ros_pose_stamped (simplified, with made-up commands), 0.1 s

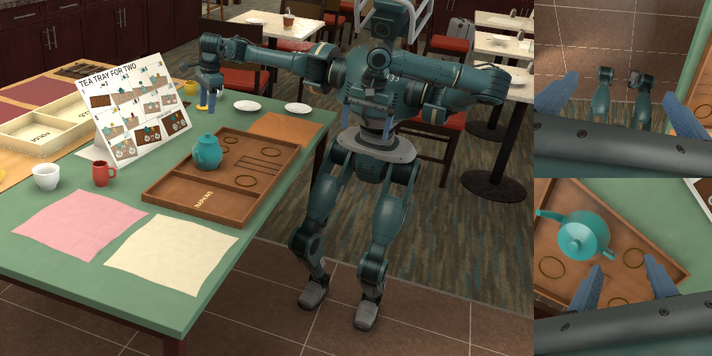R 408 -454 185, 2 -3 -100, -50 -87 1, 54. L 408 84 259, 0 0 -100, 0 -100 0, 110. Base. Camera 1682 444 810, -77 -40 -49, -49 87 8
right_pose: {position: {x: 0.4076, y: -0.4543, z: 0.1853}, orientation: {x: 0.966, y: -0.257, z: 0.016, w: 0.012}}
right_gripper: {position: 0.0538}
left_pose: {position: {x: 0.4081, y: 0.0836, z: 0.2589}, orientation: {x: 1.000, y: 0.000, z: 0.000, w: 0.001}}
left_gripper: {position: 0.1100}
base: {forward: 0.0000, left: 0.0000, turn_left: 0.000}

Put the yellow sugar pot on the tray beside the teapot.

right_pose: {position: {x: 0.3702, y: -0.4813, z: 0.1823}, orientation: {x: 0.951, y: -0.307, z: 0.023, w: 0.017}}
right_gripper: {position: 0.0578}
left_pose: {position: {x: 0.4079, y: 0.0837, z: 0.2591}, orientation: {x: 1.000, y: 0.000, z: 0.000, w: 0.000}}
